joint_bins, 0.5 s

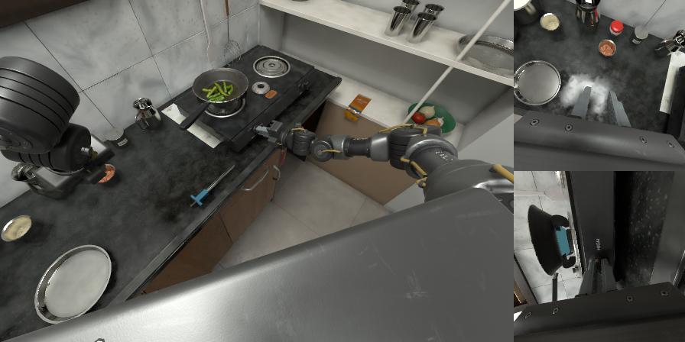R joints 50 41 -92 81 16 -7 -33, 670 -204 64, 78 52 -33, -18 -32 -93, 9. L joints 125 18 -131 137 -74 -11 61, 464 277 276, 38 33 -86, 65 -76 0, 31. Torso joints 819. Base. Head -17 58. Camera 117 -21 681, 51 -15 -85, -29 -96 0

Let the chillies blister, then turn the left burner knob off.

128 128 128 128 128 128 128 15 128 128 128 128 128 128 128 72 128 128 128 128 128 128
